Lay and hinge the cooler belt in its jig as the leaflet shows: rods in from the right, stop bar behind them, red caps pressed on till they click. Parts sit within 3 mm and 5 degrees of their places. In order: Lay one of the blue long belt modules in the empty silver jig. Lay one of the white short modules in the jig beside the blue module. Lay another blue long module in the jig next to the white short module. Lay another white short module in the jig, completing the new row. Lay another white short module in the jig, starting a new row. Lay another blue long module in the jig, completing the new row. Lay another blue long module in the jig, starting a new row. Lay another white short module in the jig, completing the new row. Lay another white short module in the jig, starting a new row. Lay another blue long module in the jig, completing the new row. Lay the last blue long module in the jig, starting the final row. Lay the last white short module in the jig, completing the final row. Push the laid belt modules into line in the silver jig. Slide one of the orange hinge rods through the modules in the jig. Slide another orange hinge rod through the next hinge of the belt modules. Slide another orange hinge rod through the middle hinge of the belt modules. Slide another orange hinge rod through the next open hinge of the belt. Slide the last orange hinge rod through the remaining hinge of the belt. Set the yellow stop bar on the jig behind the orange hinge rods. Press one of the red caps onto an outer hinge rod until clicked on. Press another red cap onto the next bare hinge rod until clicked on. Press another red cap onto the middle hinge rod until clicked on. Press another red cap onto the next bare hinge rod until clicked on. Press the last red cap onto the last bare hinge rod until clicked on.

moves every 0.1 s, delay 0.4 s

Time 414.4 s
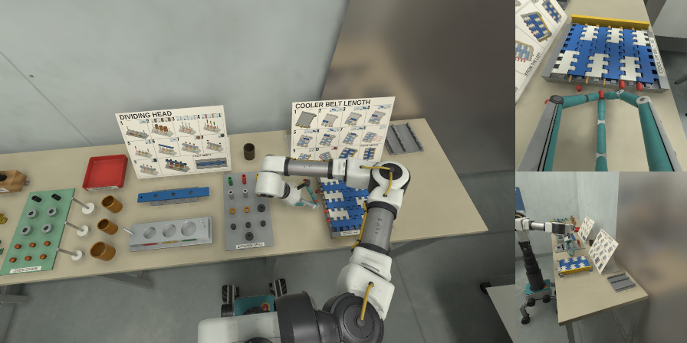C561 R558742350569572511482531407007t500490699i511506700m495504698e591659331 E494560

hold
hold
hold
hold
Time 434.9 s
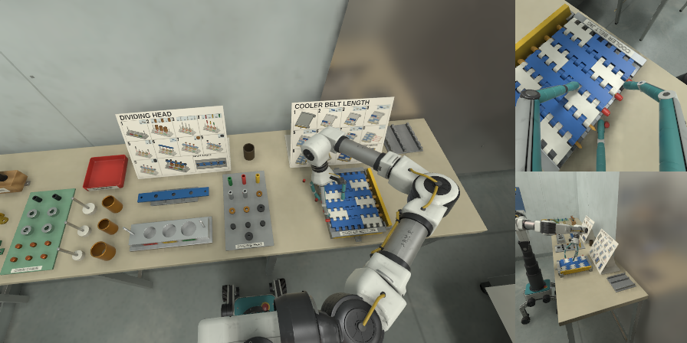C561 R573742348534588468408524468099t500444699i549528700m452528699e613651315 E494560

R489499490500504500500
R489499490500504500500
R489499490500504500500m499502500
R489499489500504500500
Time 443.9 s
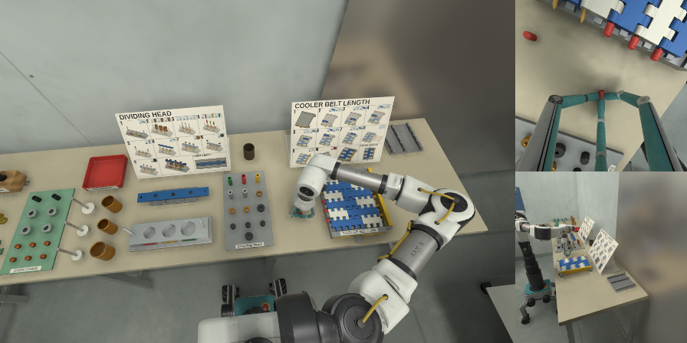C561 R541747339500600500499500400005t500489699i510507699m497502699e621657307 E494560

R505482508500505499500
R512482518500511499500
R518484526500515498500
R522487534500520498500e502493497
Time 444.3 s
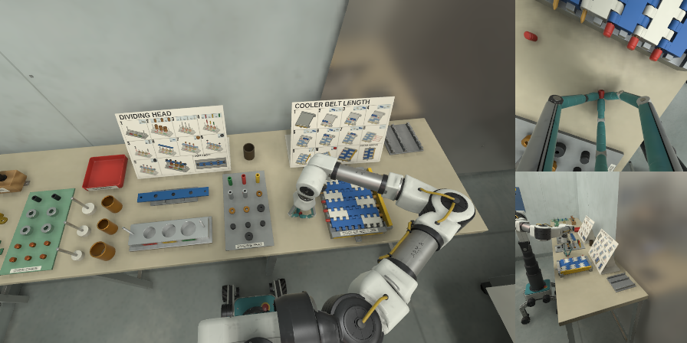C561 R541746339500600500499500400005t500489699i510507700m497502699e621656307 E494560

R525490537501521498500
R526494536501521498500t500503499i495495497
R525499531501518498500
R521503522501513499500
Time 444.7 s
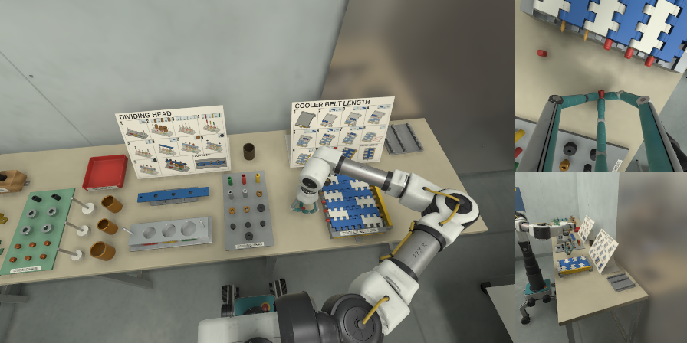C561 R545741345501600500487500401005t500489699i510507700m497502699e622654306 E494560

R517506514501508499500
R511506506i496495499
R507504502
R503502500
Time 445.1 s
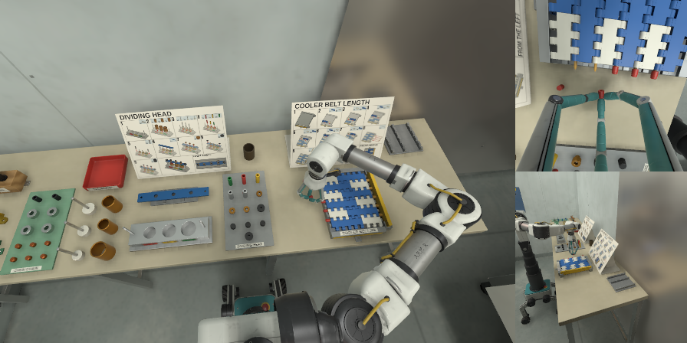C561 R554740357503600500465501406005t500488699i510507699m497502699e622654305 E494560

hold
hold
hold
hold
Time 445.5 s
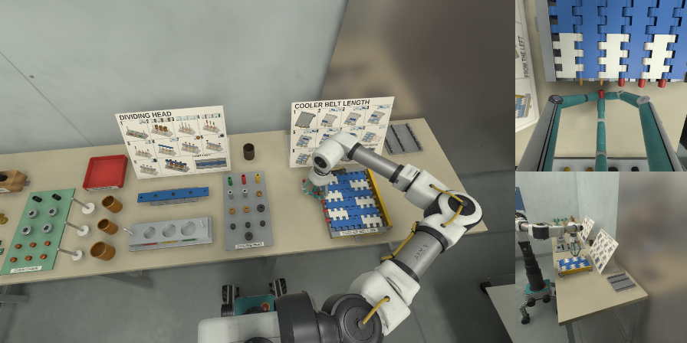C561 R558742360504600500460501408005t500488699i510506699m497502699e623655304 E494560

R501499499
R502499499500501499500
R504499499
R505499499
R505499500
R506499500
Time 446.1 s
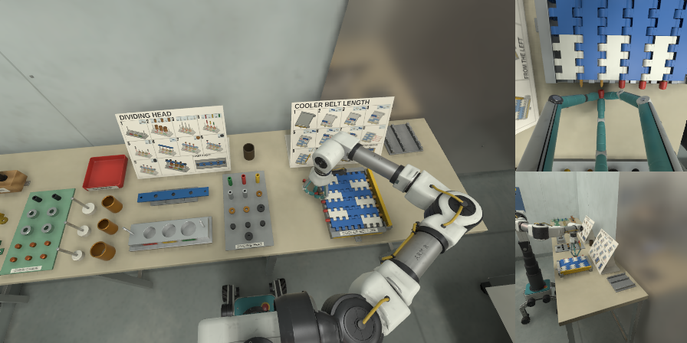C561 R559742360504600500460502408005t500488699i510506700m497502699e623655304 E494560

R506499500
R506499500501499500500
R506499499501495500500
R506499499500491500500
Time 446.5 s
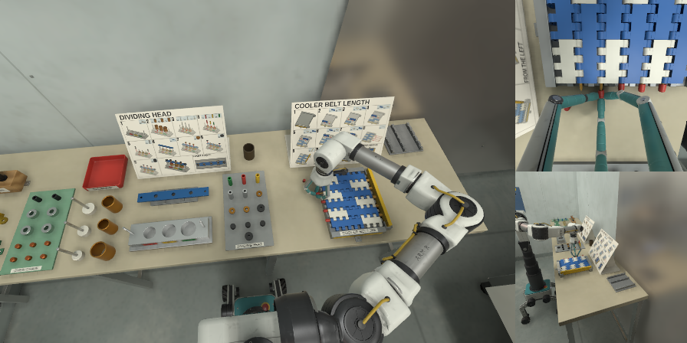C561 R560743360505600500459502409005t500488699i510506700m497502699e624655303 E494560

R506500499500487500500
R506500499500484500500t500504499i496493498m504497498
R505500499500482500500i498493498m503498498
R505499499500482499500t500505499i500491498
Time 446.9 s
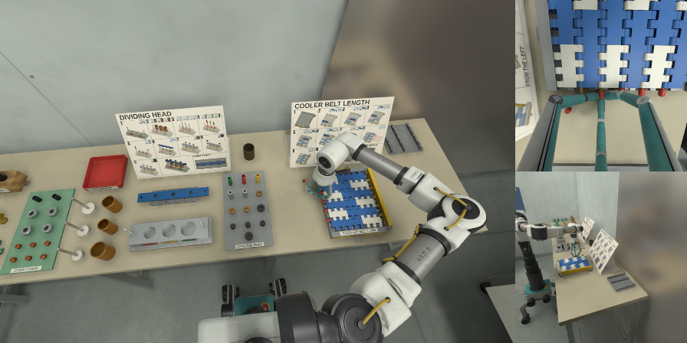C561 R562742361504600501462502408006t500489699i509507699m496502699e625655302 E494560

R505500499500484499500t500506498m505499498
R505499499500488499500
R504500498500492500500t500505499i504492500m507499498
hold
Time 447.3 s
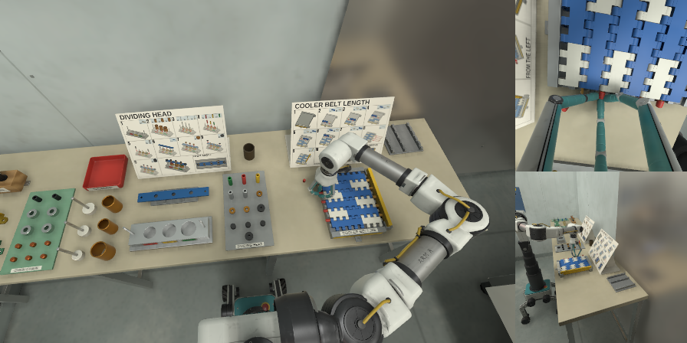C560 R564743361504600501479502402005t500489699i504509698m495501699e626655300 E494560

hold
hold
hold
R501500499500507499500
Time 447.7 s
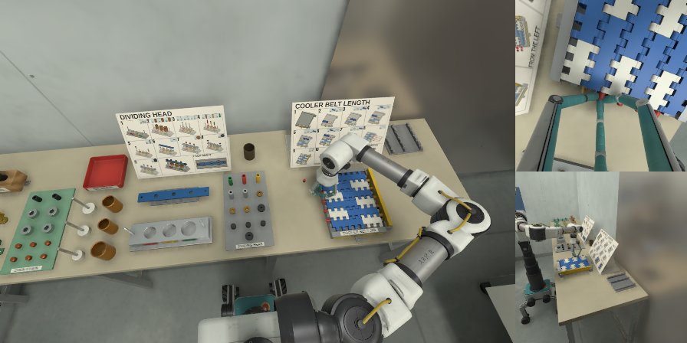C561 R565742361504600502492502400004t500488700i502507697m495501699e627655299 E494560

R500500499500514499500
R498500499500519499500t499506498i506493501m509499497e497497504
R497500498500521499500
R497499498500521500500
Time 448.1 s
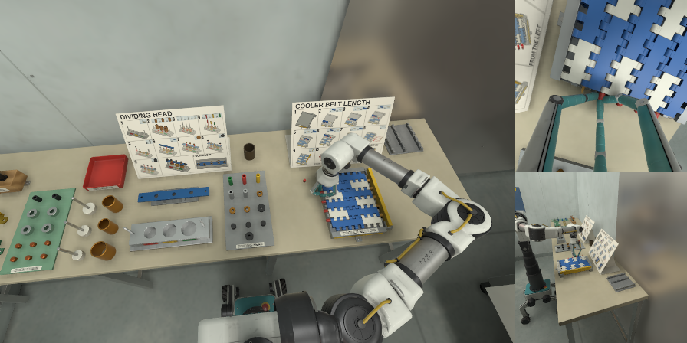C560 R565742361504600502492502400004t500488700i502507697m495501699e628655299 E494560

R497500498500519500500t500504498i501495499m504498498
R498500498499514500500t500501500i499499500m500499500
Rt500499500i498501499m498500500
Rt500499500i499501499m497501500
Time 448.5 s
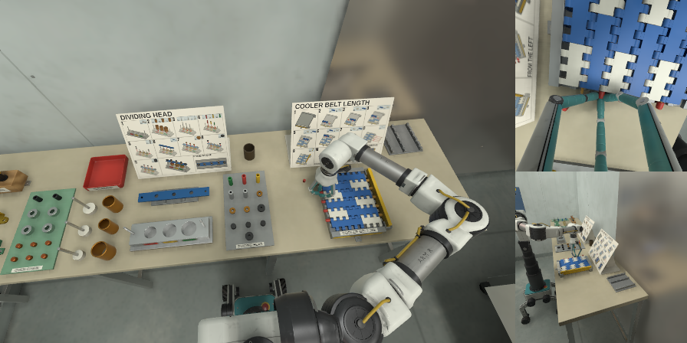C561 R564743361504600502470503405003t500488700i507506699m498501698e626655301 E494560

Rt500498500i500501499m497501500
Rt500497500m497502500
Rt500494500i503502500m496502500
hold
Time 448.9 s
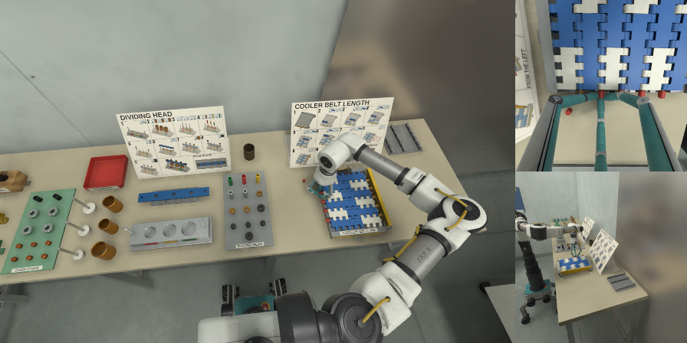C561 R563743361504600501460502409006t500487699i508508698m496501698e625656302 E494560

Rt500493501i502501500
Rt500493502i499499500
R500499499t500493502
R499497499t500493502
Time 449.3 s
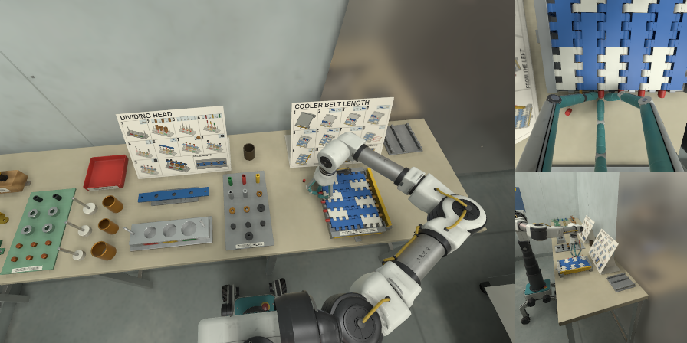C561 R563743361504600500459502409012t500486698i511510698m492503698e625656302 E494560

R497495499t500492502
R493489500t500493502
R490484503500500502500t500493502i502501501m496503501
R487480511500500506500t500498500i504500501m494504501
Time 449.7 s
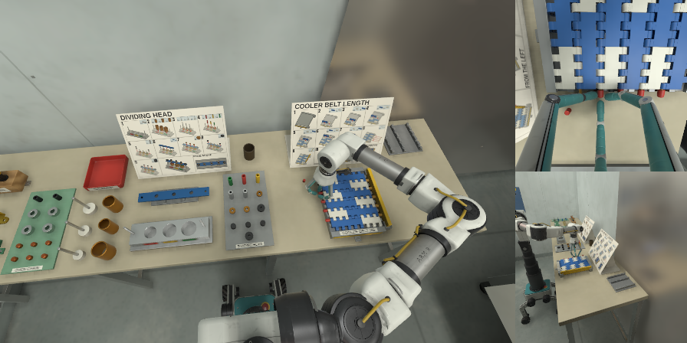C560 R563743361504600500459502409013t500484699i510509698m491504698e625656302 E494560

R486481520499500511500t500505499i504500501m495504501
R486487531498500516500i503500501m497503501
R487494539498500520500t500505499
R489500539499500520500i501500500
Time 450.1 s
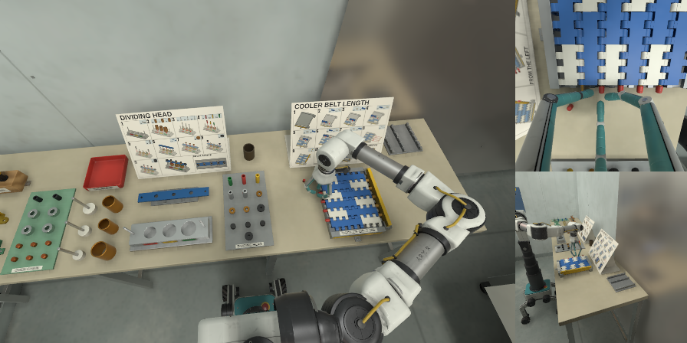C561 R560739362502600500459501409022t500476701i511509699m488506699e624655303 E494560

R491504534499500517500
R494506522500500512500
R495506512i501500500
hold
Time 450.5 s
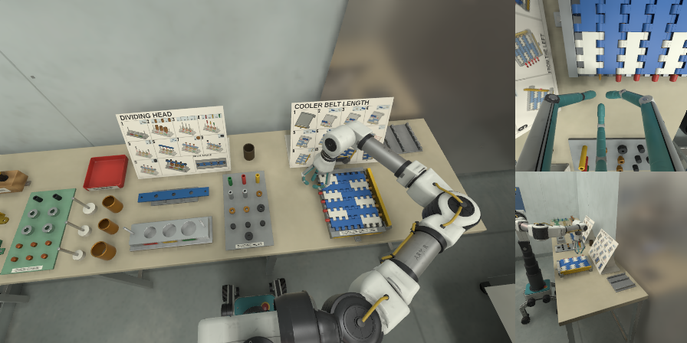C561 R555736373483598497460490409022t500482700i514509700m486509700e622657305 E494560

R498501500
R499500499
hold
hold
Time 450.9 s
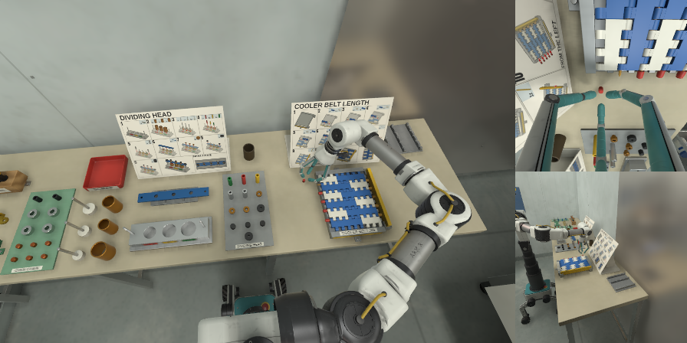C561 R552738379472596497462486409022t500482700i515509699m486509700e620660307 E494560

hold
R498501499499500504500
R498504499499500508500
R497509498498500513500
R497513498498500516500
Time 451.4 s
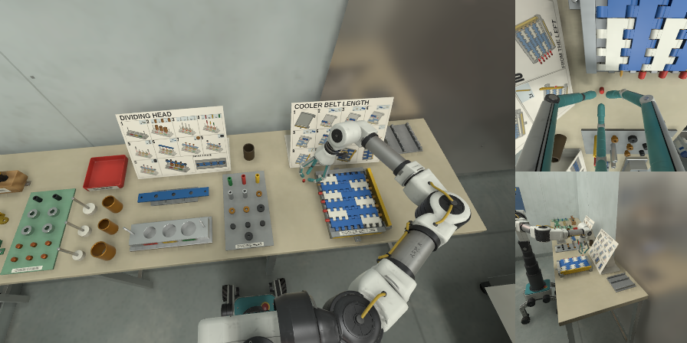C561 R552739380472596497461486409022t500482700i515509699m486509700e621660307 E494560

R497515498499501516500
R498516499499501513500
R499514499500501508500
R498511499
